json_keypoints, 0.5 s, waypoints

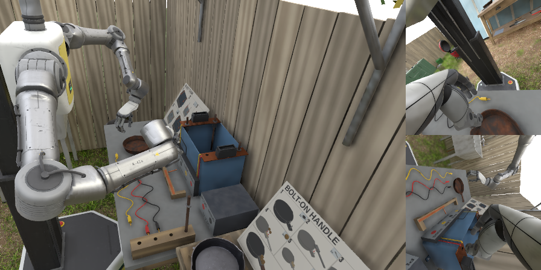R 487 -308 326, 68 9 -73, -12 99 1, 12, tips 15 31 134, 16 70 136, 7 47 80, -11 43 71. L 346 199 154, 0 0 -100, 82 57 0, 45, tips 14 -20 134, 25 -81 135, 6 -82 135, -11 -82 131. Base. Camera 216 -1111 918, 36 77 -52, 93 -37 9
{"right": {"points": [405.0, -318.1, 413.3, 488.8, -323.6, 326.1, 485.0, -292.0, 326.3], "thumb": [15.3, 30.8, 134.3], "index": [16.3, 70.5, 135.8], "middle": [6.9, 47.0, 80.0], "ring": [-10.6, 43.2, 71.3]}, "left": {"points": [346.4, 198.7, 274.3, 372.9, 217.3, 154.3, 319.4, 180.0, 154.4], "thumb": [13.6, -20.0, 133.7], "index": [25.1, -81.1, 134.8], "middle": [6.3, -81.7, 135.3], "ring": [-11.1, -82.2, 131.4]}, "base": [0.0, 0.0, 0.000]}

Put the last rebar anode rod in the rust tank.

{"right": {"points": [363.5, -458.6, 388.3, 449.1, -460.5, 302.7, 443.6, -429.3, 302.4], "thumb": [15.5, 30.9, 134.3], "index": [16.1, 70.2, 135.8], "middle": [6.8, 47.1, 80.2], "ring": [-10.6, 43.2, 71.4]}, "left": {"points": [346.3, 198.7, 274.3, 372.9, 217.4, 154.3, 319.4, 180.1, 154.4], "thumb": [13.9, -19.8, 133.8], "index": [25.1, -81.2, 134.8], "middle": [6.3, -82.2, 135.3], "ring": [-11.2, -82.3, 131.3]}, "base": [0.1, 0.0, 0.000]}
